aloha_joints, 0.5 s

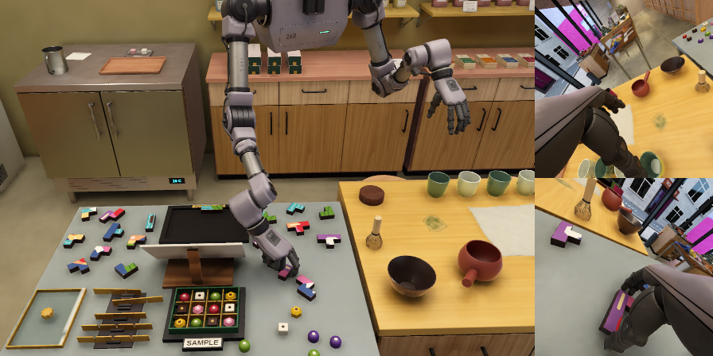R joints 20 10 61 40 -57 -55, 547 -293 20, 0 0 -100, 78 63 0, 80, tips 15 -1 125, 25 94 125, 5 94 126, -11 40 66, -27 38 60. L joints -1 22 137 17 -97 16, 419 321 311, 0 0 -100, -100 0 0, 96, tips 15 12 123, 26 -105 124, 5 -106 125, -16 -106 122, -40 -102 103. Torso joints 607. Base. Camera 1367 -635 953, -77 29 -57, 36 93 -1
[-0.014, 0.376, 2.389, 0.292, -1.692, 0.274, 1.00, 0.015, 0.012, 0.123, 0.026, -0.105, 0.124, 0.005, -0.106, 0.125, -0.016, -0.106, 0.122, -0.040, -0.102, 0.103, 0.355, 0.181, 1.057, 0.699, -0.991, -0.963, 0.83, 0.015, -0.001, 0.125, 0.025, 0.094, 0.125, 0.005, 0.094, 0.126, -0.011, 0.040, 0.066, -0.027, 0.038, 0.060, 0.607, 0.000, 0.000, 0.000]

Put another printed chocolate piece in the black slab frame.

[-0.014, 0.377, 2.389, 0.292, -1.692, 0.274, 1.00, 0.015, 0.012, 0.123, 0.026, -0.105, 0.124, 0.005, -0.106, 0.125, -0.016, -0.106, 0.122, -0.040, -0.102, 0.103, 0.354, 0.181, 1.058, 0.699, -0.992, -0.963, 0.74, 0.015, 0.000, 0.125, 0.024, 0.089, 0.125, 0.005, 0.085, 0.126, -0.011, 0.040, 0.065, -0.027, 0.038, 0.059, 0.607, 0.000, 0.000, 0.000]
